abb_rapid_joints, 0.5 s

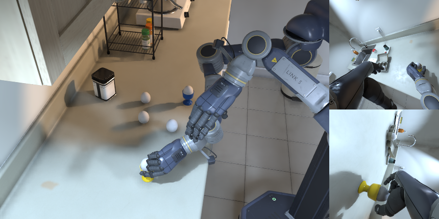R joints 39 75 -105 84 4 -59 26, 666 -251 75, 50 -70 -50, 82 57 2, 41, tips 15 8 124, 15 85 125, 6 43 73, -10 40 63, -21 39 58. L joints -10 105 -69 56 56 -99 59, 566 -101 331, 0 0 -100, -100 0 0, 96, tips 15 12 123, 21 -106 124, 4 -106 125, -13 -107 122, -28 -104 102. Torso joints 630. Camera 1012 372 952, -41 -62 -67, -84 55 0
T_ROB_R: MoveAbsJ [38.6,75.4,-104.9,84.0,3.9,-59.4,25.6], vmax, fine, tool0;
T_ROB_R: g_MoveTo 41.1;
T_ROB_R: Set_thumb [14.6,8.1,124.4];
T_ROB_R: Set_index [15.3,85.0,125.4];
T_ROB_R: Set_middle [6.4,43.3,73.2];
T_ROB_R: Set_ring [-10.1,40.1,62.8];
T_ROB_R: Set_little [-21.3,39.1,58.1];
T_ROB_L: MoveAbsJ [-10.5,105.0,-69.2,55.7,56.5,-98.6,58.6], vmax, fine, tool0;
T_ROB_L: g_MoveTo 96.0;
T_ROB_L: Set_thumb [15.1,12.0,123.1];
T_ROB_L: Set_index [21.1,-105.7,124.2];
T_ROB_L: Set_middle [4.0,-106.2,125.3];
T_ROB_L: Set_ring [-12.5,-106.9,121.5];
T_ROB_L: Set_little [-28.1,-104.4,102.2];
Set_torso [630.2];

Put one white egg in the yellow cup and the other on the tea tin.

T_ROB_R: MoveAbsJ [38.6,76.0,-104.4,85.7,4.7,-61.0,25.0], vmax, fine, tool0;
T_ROB_R: g_MoveTo 41.5;
T_ROB_R: Set_thumb [14.6,8.2,124.4];
T_ROB_R: Set_index [15.3,84.3,125.3];
T_ROB_R: Set_middle [6.5,43.3,73.7];
T_ROB_R: Set_ring [-10.1,40.1,65.3];
T_ROB_R: Set_little [-21.3,38.9,59.6];
